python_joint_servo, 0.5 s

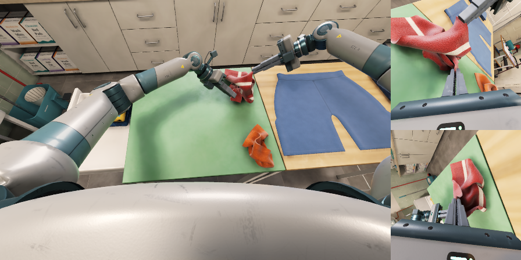R joints 72 53 -82 74 -53 63 -141, 693 -285 955, 10 72 -68, -50 -56 -66, 3. L joints 58 10 -72 73 -83 56 4, 607 -186 880, -15 -77 -62, -59 -44 68, 4. Torso joints 763. Base. Head 0 63. Camera 120 -3 1468, 45 0 -89, 0 -100 0
right.servo_j([1.250, 0.921, -1.423, 1.296, -0.928, 1.092, -2.470])
right.gripper.move(0.003)
left.servo_j([1.007, 0.176, -1.256, 1.271, -1.450, 0.969, 0.071])
left.gripper.move(0.004)
torso.move(0.763)
base.move(0.000, 0.000, 0.000)
head.move(-0.001, 1.101)

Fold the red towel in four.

right.servo_j([1.413, 0.985, -1.501, 1.548, -1.099, 1.048, -2.026])
left.servo_j([1.096, 0.292, -1.280, 1.446, -1.459, 1.079, 0.123])
